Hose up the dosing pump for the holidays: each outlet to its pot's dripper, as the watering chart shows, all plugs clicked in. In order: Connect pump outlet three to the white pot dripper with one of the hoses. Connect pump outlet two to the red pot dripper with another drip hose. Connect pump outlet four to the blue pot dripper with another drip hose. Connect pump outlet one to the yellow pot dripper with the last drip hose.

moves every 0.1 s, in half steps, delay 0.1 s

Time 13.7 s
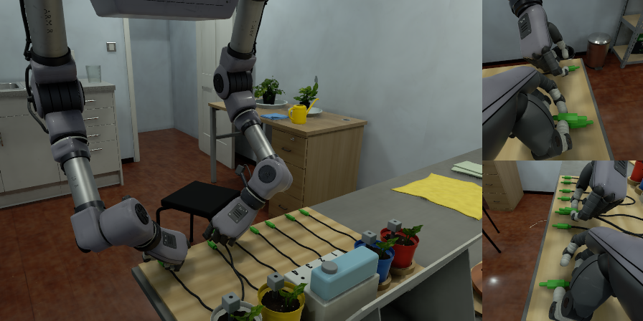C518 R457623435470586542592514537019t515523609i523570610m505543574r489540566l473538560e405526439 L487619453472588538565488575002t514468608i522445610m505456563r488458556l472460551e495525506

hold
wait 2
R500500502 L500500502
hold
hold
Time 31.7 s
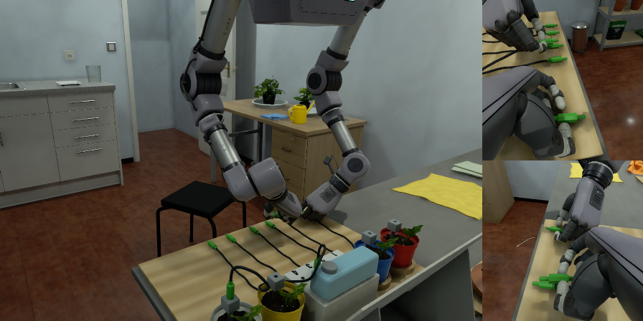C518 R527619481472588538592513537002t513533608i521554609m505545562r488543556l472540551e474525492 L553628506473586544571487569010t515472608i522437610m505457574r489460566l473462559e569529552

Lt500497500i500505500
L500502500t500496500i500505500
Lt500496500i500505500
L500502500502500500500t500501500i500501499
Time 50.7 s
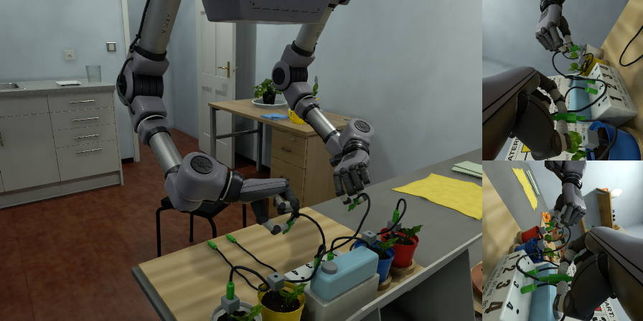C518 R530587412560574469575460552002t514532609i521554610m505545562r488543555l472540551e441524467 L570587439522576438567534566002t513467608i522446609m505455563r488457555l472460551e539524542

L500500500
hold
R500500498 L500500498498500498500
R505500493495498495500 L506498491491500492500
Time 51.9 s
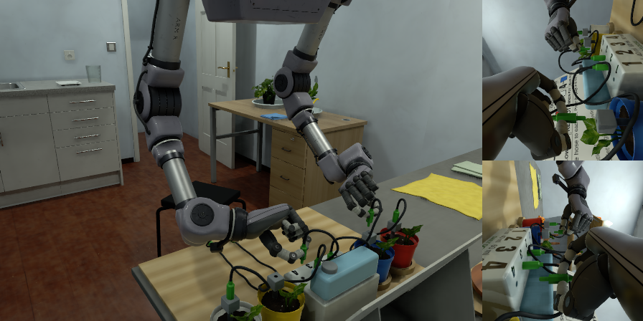C518 R536597403579548461558463572002t514532609i521554610m505545562r488543555l472540551e453532456 L576590429536544418576537553002t513467608i522446609m505455563r488457555l472460551e540528531

R500530498t503511495i499490493 L500512498496498497500
R500516502500500502500t503512495 L500506500
Ri499489494
Rt503508497i499493497
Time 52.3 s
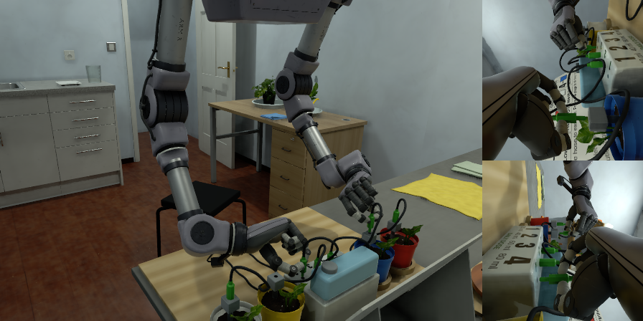C518 R537603403579547460558464573002t513532608i521554609m505545562r488543555l472540551e458534452 L576592429538541417576537553002t513467608i522446609m505455563r488457555l472460551e541529528

R500500500
hold
R500504498500498502500 L500502500502502500500
R502506498499498504500 L502504500504502501500
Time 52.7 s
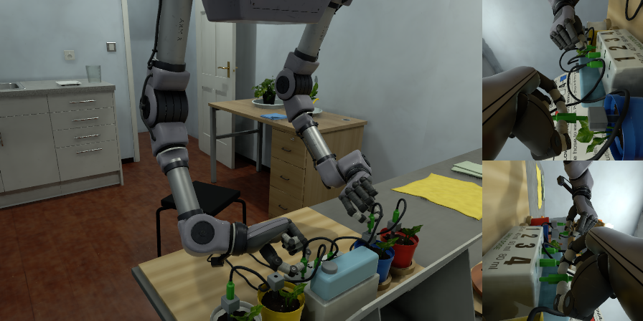C518 R537603403579547461558464573002t514532609i521554610m505545562r488543555l472540551e458534452 L576592429538542417576537553002t513467608i522446609m505455563r488457555l472460551e541529528

R502506498 L502506498504502501500
R500506500 L500506498
R498506500 L500506500
R500506500 L500506500
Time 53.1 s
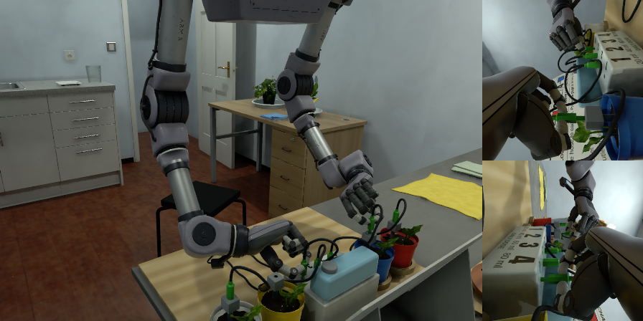C518 R537604403579548461558465574002t514532609i521554610m505545562r488543555l472540551e458534451 L577593428536543418577536553002t513467608i522446609m505455563r488457555l472460551e542530528

R500506500 L500508502
R500508500t503510496i499491495 L500508502
R500508500t503511495i499490494 L500508502
R500508500t503513495i499488493 L500508500
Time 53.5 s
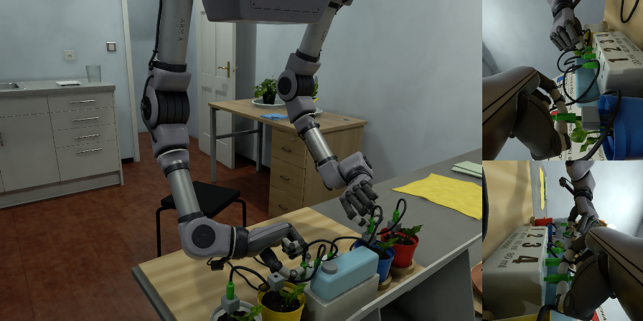C518 R537605403579548461558465574002t513533609i521554610m505545562r488543555l472540551e459534451 L577594429536543418577536553001t513467608i522446609m505455563r488457555l472460551e542530528

R500508500t504514494i499487492 L500508500
R500510502t504515493i499486491 L500510502
R500510502t505515493 L500510502
R500510502t505515493 L500510502
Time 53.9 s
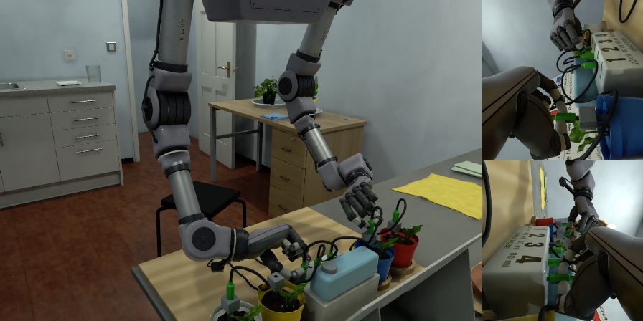C518 R537606403579548461558465574001t512534608i521554610m505545562r488543555l472540551e460534450 L577595429536543417577536553001t512466607i522446609m505455563r488457555l472460551e542530527

R498512502 L500512502
R498512502 L500512502
R500510502 L500512502
R500510502 L500512502
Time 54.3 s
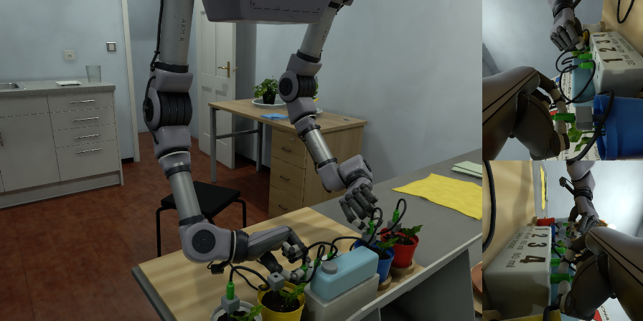C518 R537607403579548461558465574001t512534608i521554610m505545562r488543555l472540551e460534449 L577596429536543417577536553001t512466607i522446609m505455563r488457555l472460551e543531527

R498512502
R498512502 L500510502t507487495i499513492
hold
L500510502
hold
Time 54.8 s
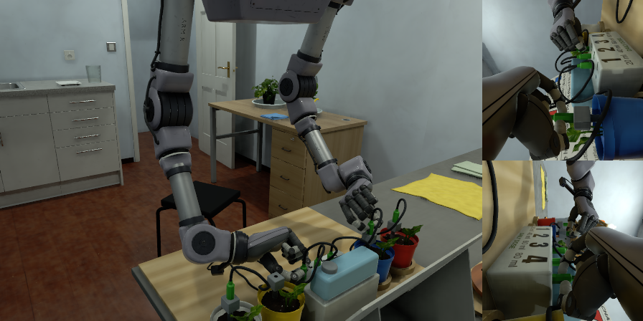C518 R537608403579548461558465574000t510535607i521554610m505545562r488543555l472540551e461535449 L577597429536543417577536553000t512466607i522446609m505455563r488457555l472460551e543531526

hold
R500502502t506512495i499488492m500500501r500500501l500500501 L498504502t504494498i500507496
R500496502t506503498i500499496m500499505r500498505l500499504 L498498502t500501500i500501500
R501492508t504493500i501511499m500501507r500497507l501498507 L500494502i500499500
R502490514t503489502i502515500m500499509r500499505l500500506 L500490502
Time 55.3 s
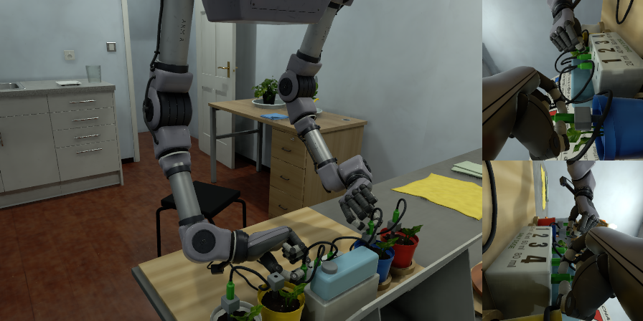C518 R537607403578548461558465574002t512533608i522556609m505544566r488541559l473539553e460535450 L576596429536544418577536553003t511468608i522445609m505455563r488457555l472460551e543531527

R495486519504500503500t503489502i501514502m500499507r500500506l500499505 L496484510504500503500t500500499
R483482517507502507500t503492501i501507501r500500504 L491482519507500505500i500499500
R472478520510502512500t502497499i500502500 L481480529515500507500t500505500i500495500m500500501r500500501
R467476527513502516500t500501499 L474478536521500510500t502508502i501490500m500501505r500502505l500501504
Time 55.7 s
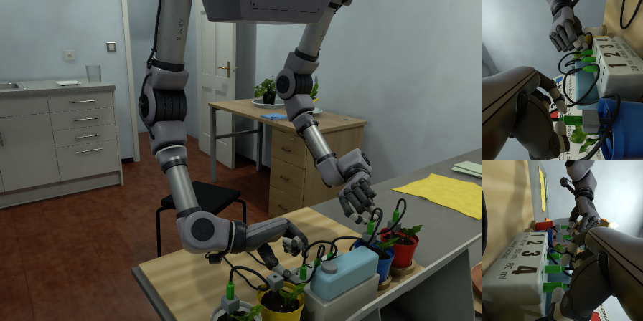C518 R535604406576552462560465572021t516521609i523570610m505544574r489540565l473538559e457533454 L575593431535548419576536554004t511468607i522444609m505455563r488457555l472460551e541529530

R462474534519504521500 L466480543526500514500t503510502i501488500m500502507r500503506
R461478540522506526500 L462486546530500517500t503506501m500501507r500502506l500501504
R464482543522506526500 L460492544532500517500t502502500m500500506r500500505l500501504
R466486545522504526500 L458496544532500517500r500500504l500501504
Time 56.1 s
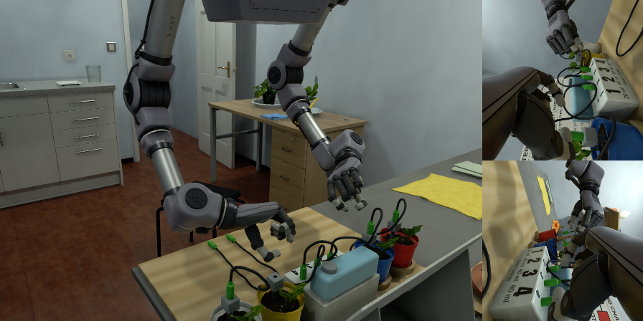C518 R526600414565569468568467565020t516522609i523570609m505544574r489540566l473538560e446528462 L568590441529566431572532561019t514478609i523431609m505457571r489460562l473461555e535523540

R470492544522504526500 L459500540532500517500l500501503
R471496542524504528500 L459504538534500518500m500500501
R472498544524504528500 L460508536534500518500m500500501r500500501l500500501
R472502544524504528500 L458512535533502520500
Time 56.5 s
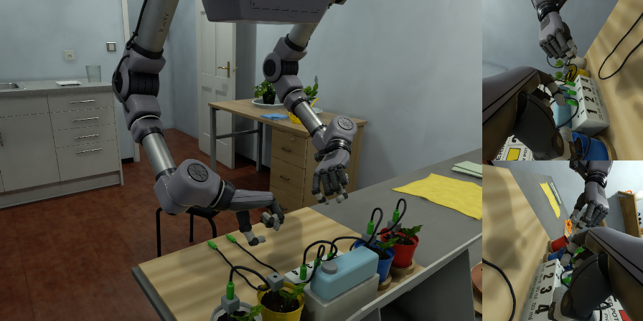C518 R519599423548585479576471558020t516522609i523570609m505544574r489540566l473538560e438523468 L559591450521584449569524568019t515477608i523431609m505457574r489460565l473462559e532518547

R474506544524506528500 L458516535531502519500
R475508542524506526500 L460518534531500519500
R475508542524504526500 L460520534531500519500
R474512544524504528500 L458522535533500520500
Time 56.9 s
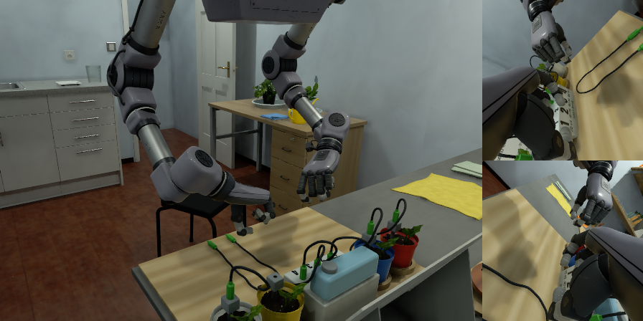C518 R513600433529595492584479550020t516522609i523570609m505544574r489540566l473538560e434520471 L549595458508595470566517573019t515477608i523431609m505457574r489460566l473462559e531516549

R476516545524504528500 L458524534534500518500
R478518545524504528500 L458526534534500518500
R479520543524504528500 L460530532534500518500
R479522543524506528500 L460534532534500518500
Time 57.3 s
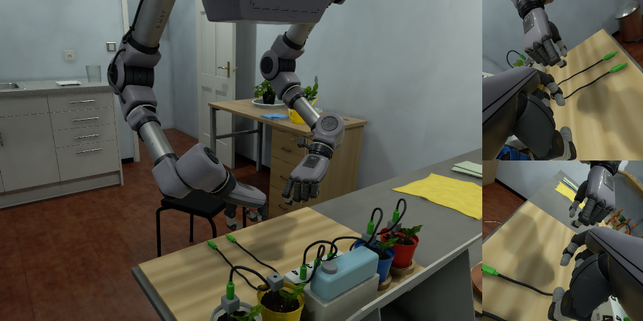C518 R508603442511599506588487545020t516522609i523570609m505544574r489540566l473538560e434519472 L541600465498600491564509576019t515477608i523431609m505457574r489460566l473462559e529516548

R479528543524506528500 L460538532533502520500
R477532543524504526500 L460540532533500520500
R477536543524504526500 L462544532534500518500
R477542543524504528500 L462548532532500517500
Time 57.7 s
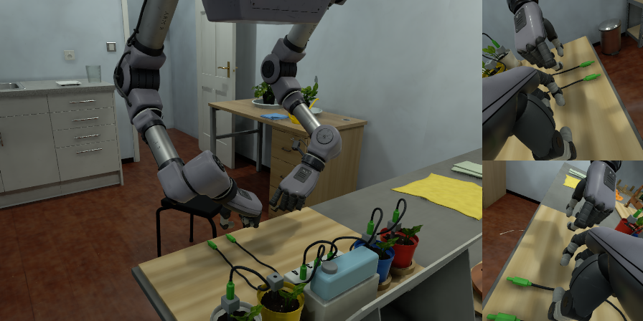C518 R502610453490596524592499540020t516522609i523570609m505544574r489540566l473538560e437520473 L531609474483597518564497577019t515477608i523431609m505457574r489460566l473462559e530519543

R479546539522504526500 L466552533530500517500
R483546532518504523500 L473552528526500514500
R486542526513504518500 L480546521520500512500
R487534518510502512500 L487536516515500509500
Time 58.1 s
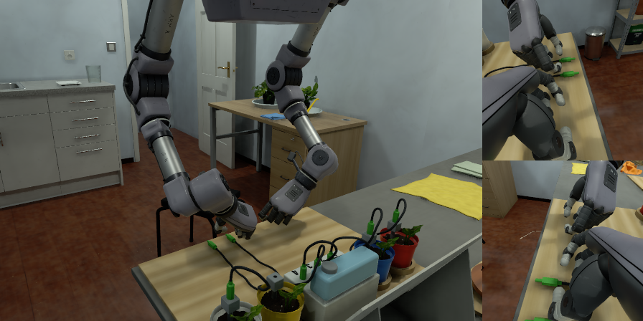C518 R497619461474588539592511538020t516522609i523570609m505544574r489540566l473538560e443524471 L524619481472589537565489575019t515477608i523431609m505457574r489460566l473462559e534524537

R492522509507502507500 L494520511
L497506504502500500500
hold
hold
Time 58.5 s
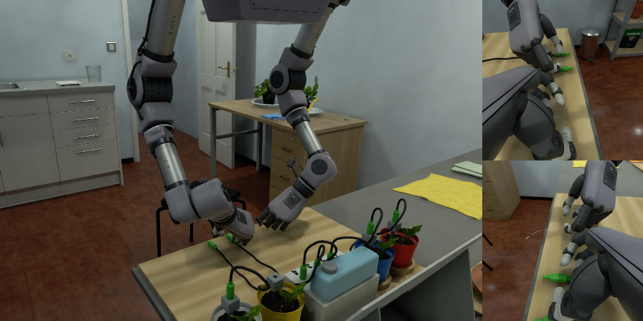C518 R495623463470585543592513537020t516522609i523570609m505544574r489540566l473538560e446526469 L522623483470586542565487575019t515477608i523431609m505457574r489460566l473462559e536526534

hold
B500491500
B500476500
B500460500
R491498494 B500449500
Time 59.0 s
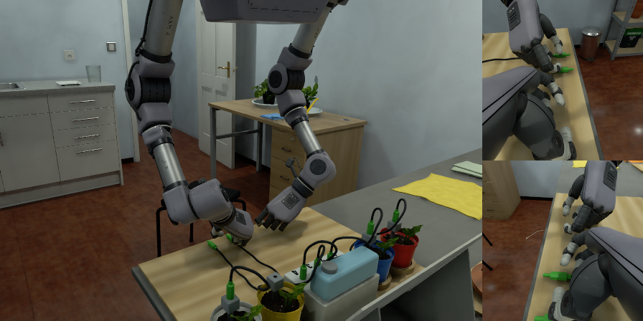C518 R493623462470585543592513537020t516522609i523570609m505544574r489540566l473538560e443526467 L520623481470586542565487575019t515477608i523431609m505457574r489460566l473462559e533526532

B500445501
B500450501
B500460500
B500475500
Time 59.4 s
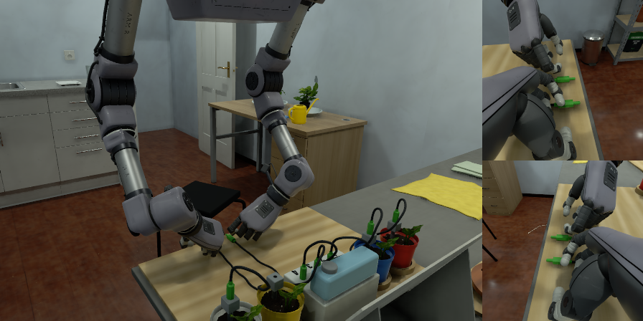C518 R474623448470585542592514538020t516522609i523570609m505544574r489540566l473538560e425526455 L501623468470586541565487575019t515477608i523431609m505457574r489460566l473462559e516526519

hold
hold
hold
hold
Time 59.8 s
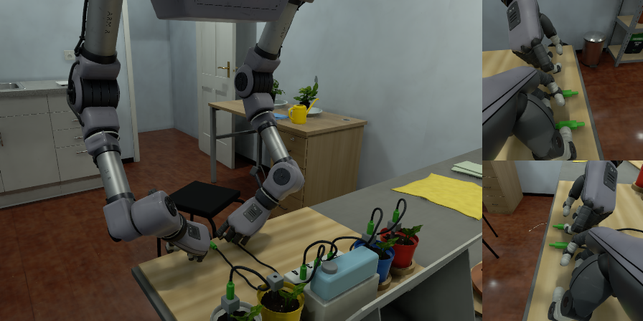C518 R469623445470586542592513538020t516522609i523570609m505544574r489540566l473538560e420526451 L496623464470586541565487575019t515477608i523431609m505457574r489460566l473462559e510526515

hold
hold
hold
L498516500t501497500i500502500
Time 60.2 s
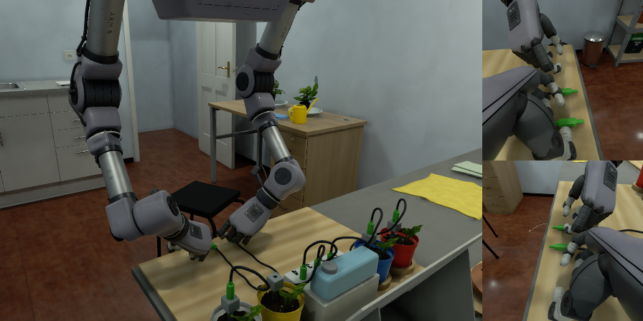C518 R470623445470586542592513538020t516522609i523570609m505544574r489540566l473538560e420526451 L497623465470586541565487575019t515477608i523431609m505457574r489460566l473462559e511526516

L496530497t501495500i500505500
L498530498
L500522500t500497500i500505500
L500512502i500505500
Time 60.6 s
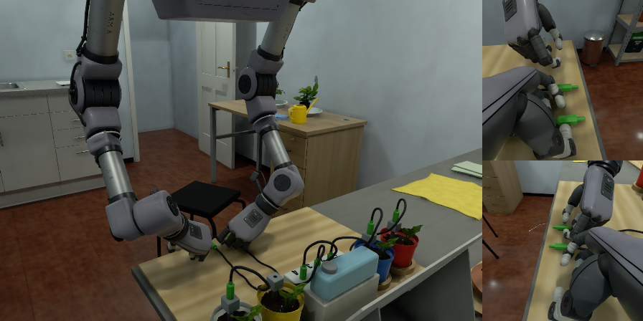C518 R470623445470586542592513538020t516522609i523570609m505544574r489540566l473538560e420526451 L496627464470586541565487575013t516473608i523435609m505457574r489460566l473462559e513528513

L500506500t500499500i500505500
Lt500498500i500505500
Lt500497500i500505500
Lt500496500i500505500
